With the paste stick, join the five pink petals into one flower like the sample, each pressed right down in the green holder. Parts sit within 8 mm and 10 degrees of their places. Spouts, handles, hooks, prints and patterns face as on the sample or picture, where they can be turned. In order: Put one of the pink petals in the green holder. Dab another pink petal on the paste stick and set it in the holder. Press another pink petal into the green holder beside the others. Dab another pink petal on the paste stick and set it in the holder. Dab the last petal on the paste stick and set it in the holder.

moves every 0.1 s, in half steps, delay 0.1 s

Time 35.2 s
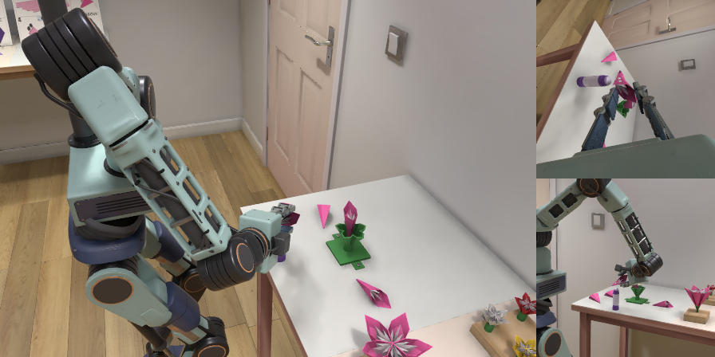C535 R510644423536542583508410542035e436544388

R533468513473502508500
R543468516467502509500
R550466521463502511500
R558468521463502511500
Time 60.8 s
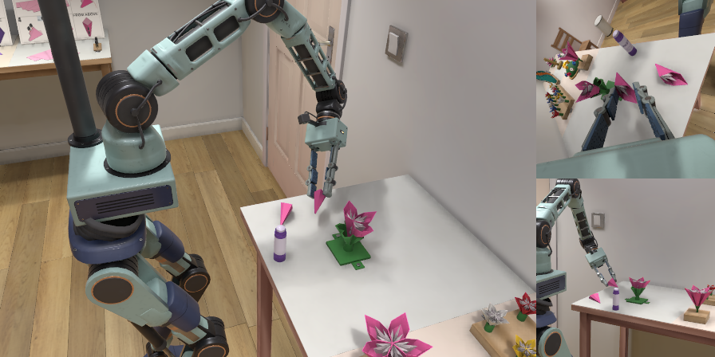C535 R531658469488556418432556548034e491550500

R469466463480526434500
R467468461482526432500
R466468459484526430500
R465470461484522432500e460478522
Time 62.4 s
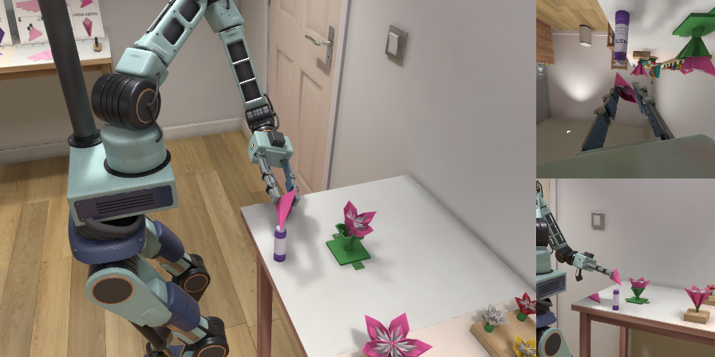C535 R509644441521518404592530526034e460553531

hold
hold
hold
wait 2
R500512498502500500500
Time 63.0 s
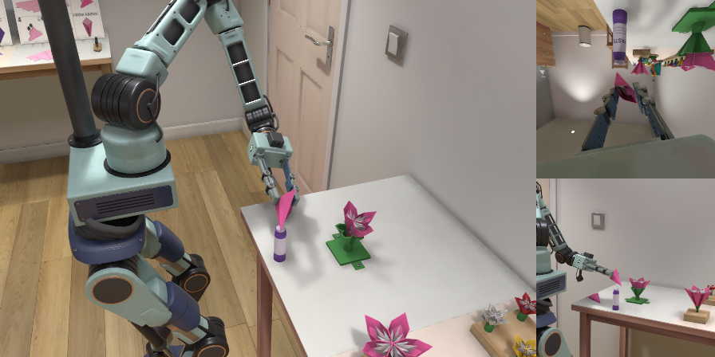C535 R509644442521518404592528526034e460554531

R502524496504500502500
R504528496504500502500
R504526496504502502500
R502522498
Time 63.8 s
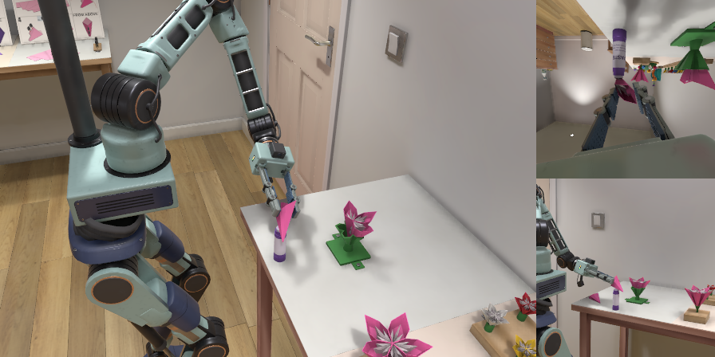C535 R509652440520521404592529526034e464559532

R499490494
R499496488
R499506484
R499512488e510510501
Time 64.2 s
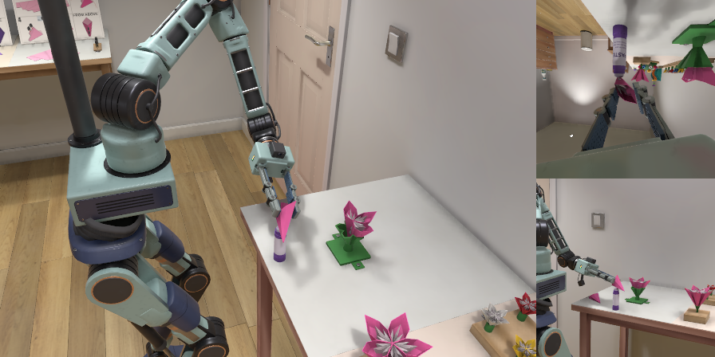C535 R509651438520521404592529526034e464559532

R498512496e510510499
R500508500
hold
hold
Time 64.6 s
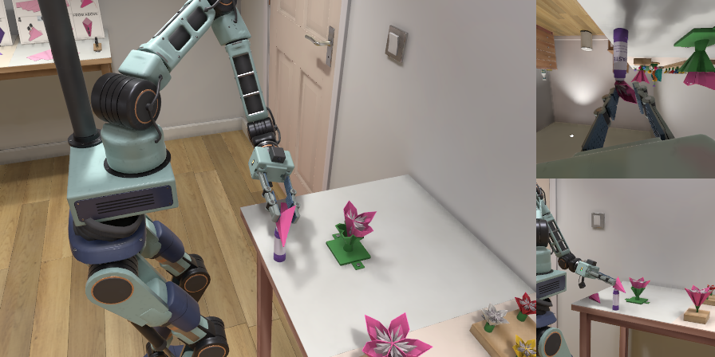C535 R509653438520521404592529526034e465560532

hold
R500494500
R500486500
R500482500502500498500
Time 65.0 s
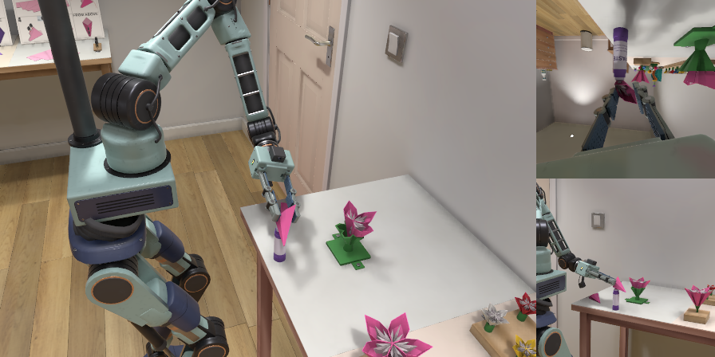C535 R509651438520521404592529526034e465559531

R502478498506500497500
R504474498513504491500
R508470497520508484500
R514468495528512479500
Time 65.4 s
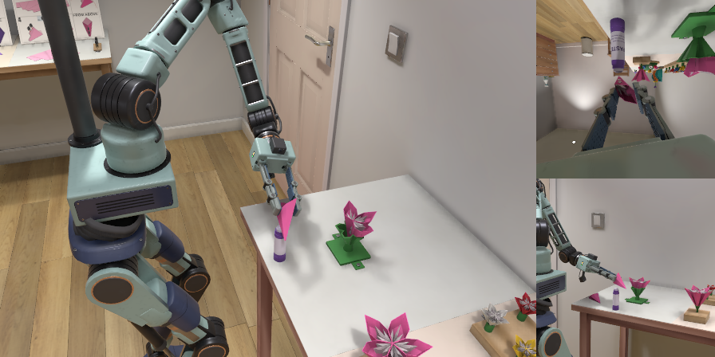C535 R510646437519528406595520525034e462549527

R517470494535514473500
R521474490539518469500
R527476490541522468500
R531478489541526470500
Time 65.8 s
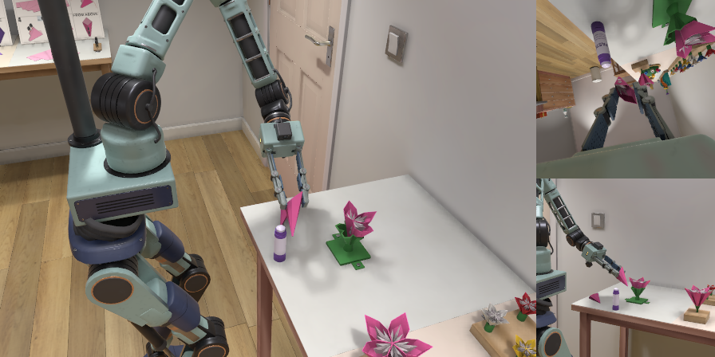C535 R515640436516551415599493514034e459531511

R535482489541528470500
R537486489541530472500
R537488487538532475500
R537492487538534477500
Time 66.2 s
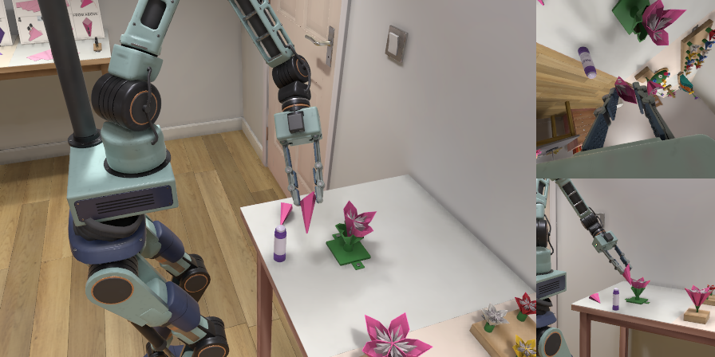C535 R523636433511572431595473486034e458520493

R539494488538536479500
R539496488538538481500
R539498488540542484500
R537502487540544486500
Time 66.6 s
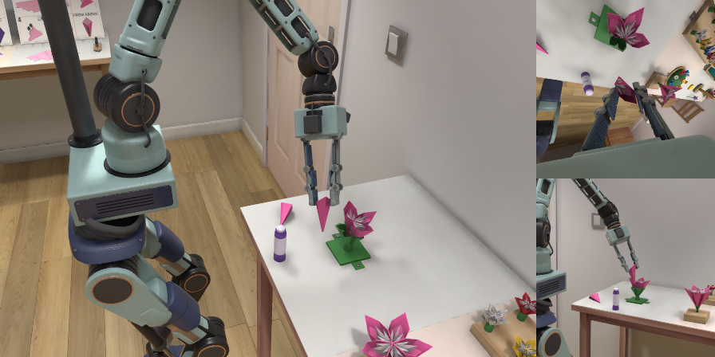C535 R531636431504588453581470450034e463518480

R535504489537544489500
R533504491537546491500
R529504493535546495500
R523506492532542497500
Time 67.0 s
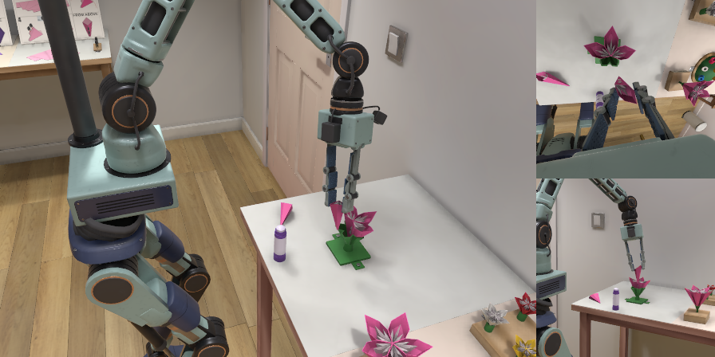C535 R538636428497598478557484419034e471520471

R520506496528538499500
R514504497522532500500
R508502497516524501500
R504502498510512501500
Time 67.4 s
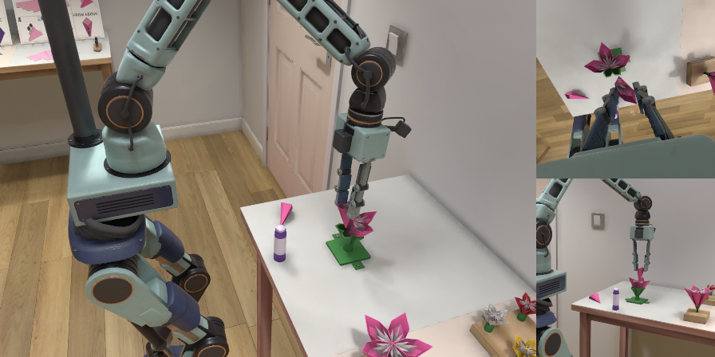C535 R542637428494600497535499406034e478524464

R502502500506506501500
hold
hold
hold
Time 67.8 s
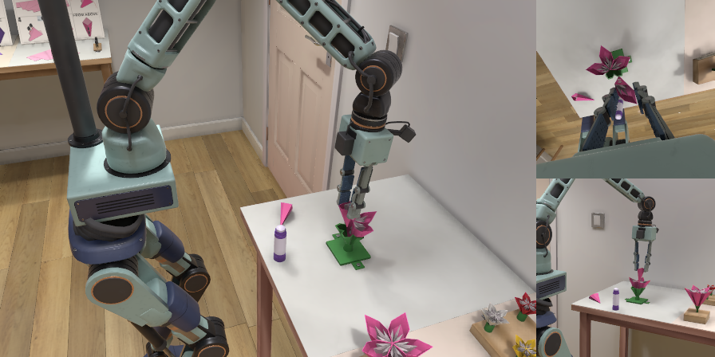C535 R542637428494600500533502406034e478525463

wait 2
R500512502502500496500
R500526504505502492500
R501536506505502492500
R505544509503502494500
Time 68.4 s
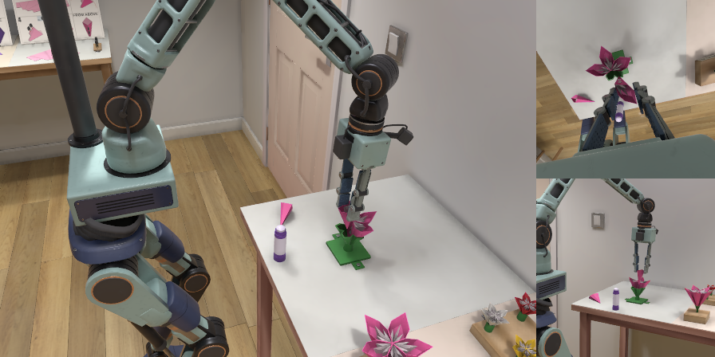C535 R542642428498600502532503405034e479525462

R507548511502500496500
R507544511
R507536509
R505528509
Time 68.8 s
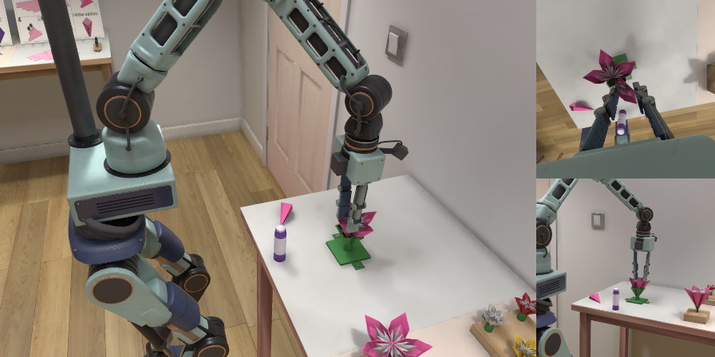C535 R544651430499600503532503405034e483528462

R503522506
R504516504
R502510502
R502506500
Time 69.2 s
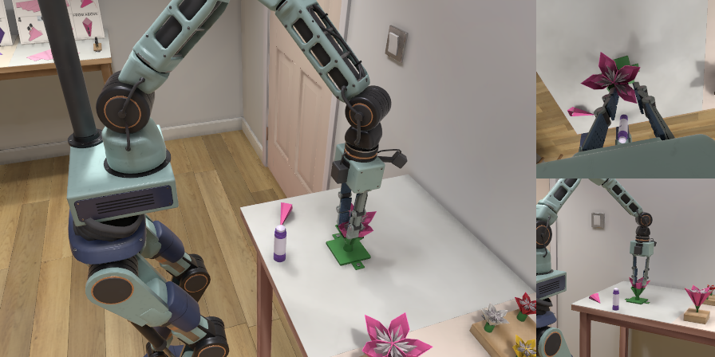C535 R545655432499600503532503405035e485530462

hold
hold
hold
R500498500500500500506
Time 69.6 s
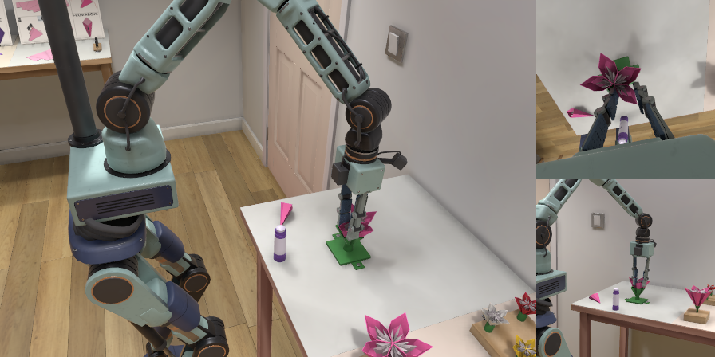C535 R545656432499600503532503405035e485530462

hold
R500500500
hold
hold
hold
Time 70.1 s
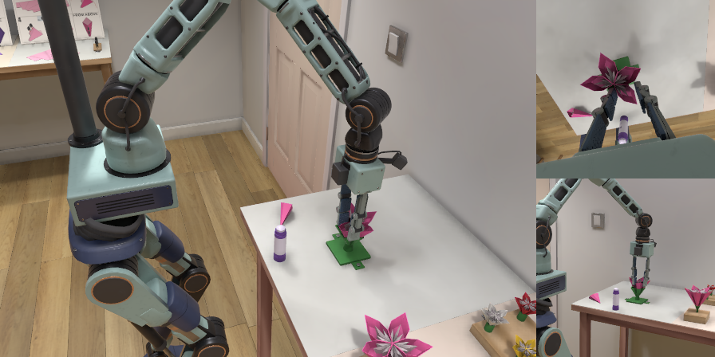C535 R545656432499600503532503405041e485530462

R500490500
R500480500
R500472500498498500500
R500470500498494500511e482486496
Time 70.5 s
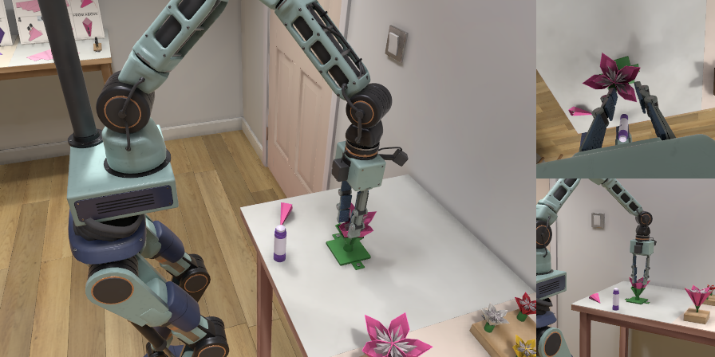C535 R545652432499600503533503406041e483529463

R498468504498482502500
R495470508496470504500
R493474515493452507500
R490482519491438509500
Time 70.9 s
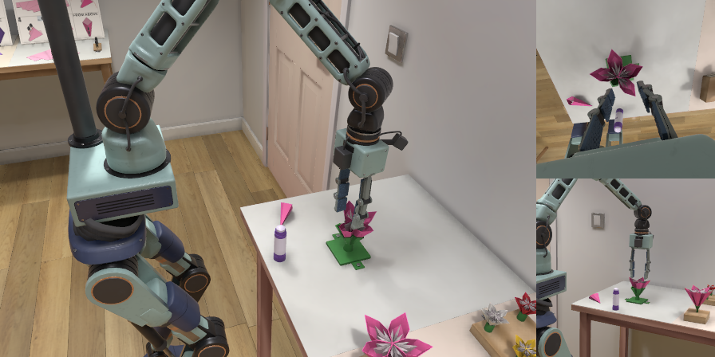C535 R544646433497600499553501415052e480526463

R488488523491430511500
R483490529491424513500
R483492533493422515500
R483494535494422518500
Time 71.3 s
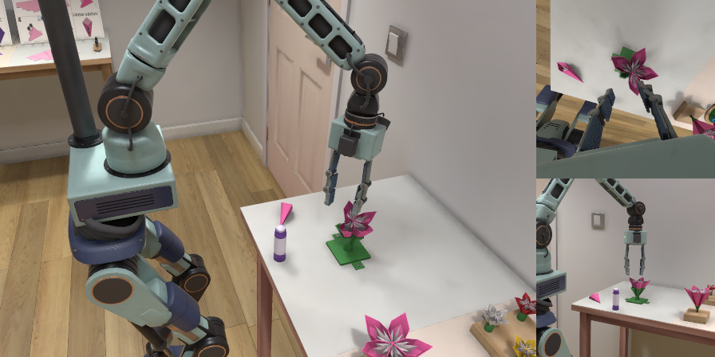C535 R540643439491599489590503457052e477524467

R481496536494424520500
R480496538496424522500
R478498540498426524500
R478502542498428526500
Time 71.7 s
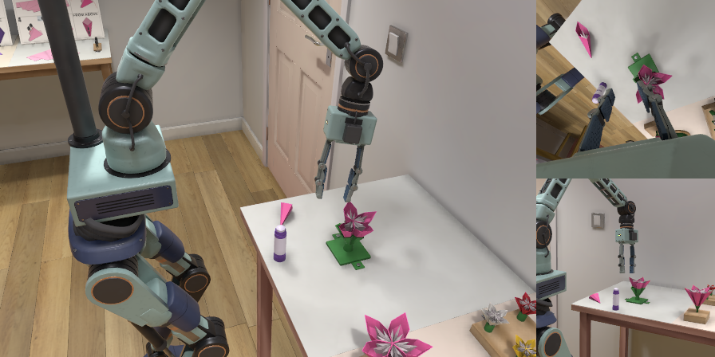C535 R536642447485596478598518513052e475523470

R478504542500428526500
R478504544501428528500
R476506544501430530500
R478510544501432532500
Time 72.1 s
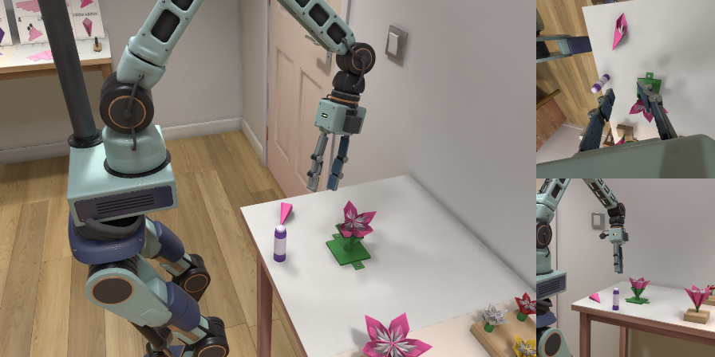C535 R531643457480593469572536560052e476524474

R478512544503432534500
R478512542505432537500
R476516540507434537500
R478520540506434539500
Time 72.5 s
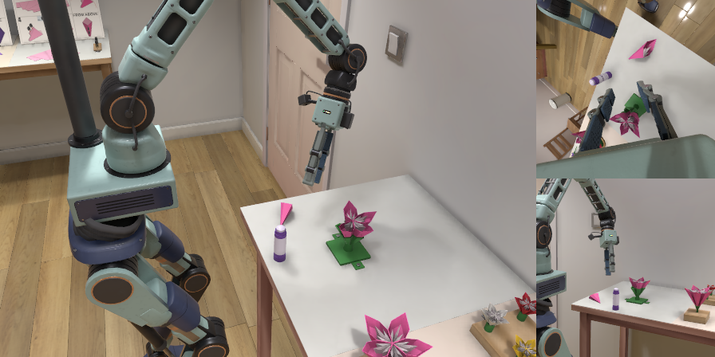C535 R525647467474587458514547587052e479527477

R480522540506436541500e529526513
R480524538508438543500
R481528534510440543500
R483530535510440545500
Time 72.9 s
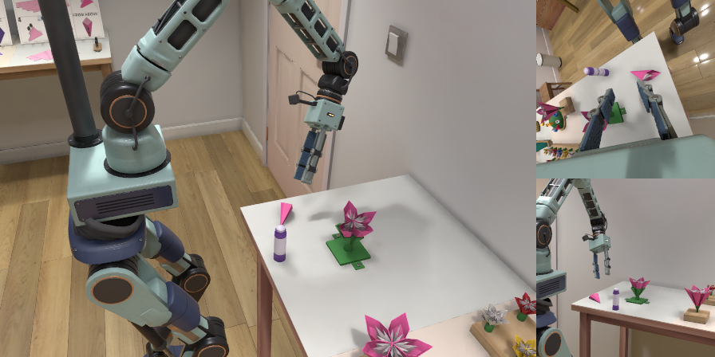C535 R521651474469581450465539585052e486534481

R485534531512440547500
R485538527512442547500
R488538523512446545500
R490534521510454543500
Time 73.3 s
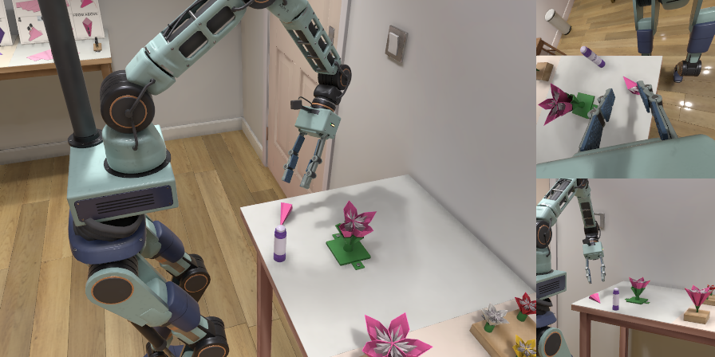C535 R518659480465574442422512562052e493544485

R493528513509464535500
R495522508508474525500
R496512504505486513500
R498506502501494506500
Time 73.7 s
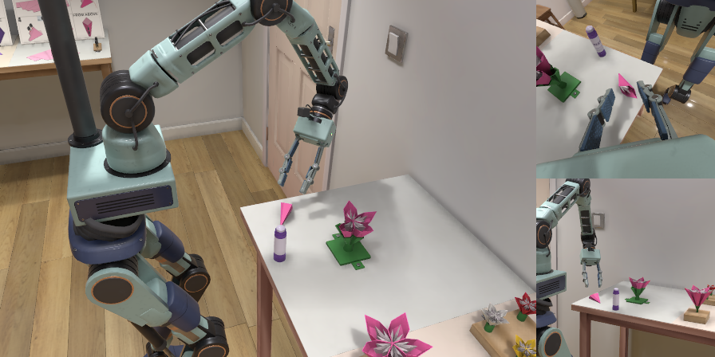C535 R517664483463570438411493545052e497550486

hold
hold
hold
R500500500
hold
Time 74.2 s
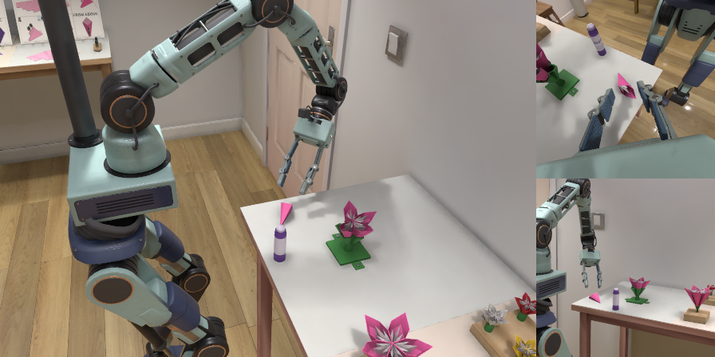C535 R517664483463569438411492544052e497551487

hold
R498508496
R495518493502498500494
R493528489502498502500
R493532487
R493532485
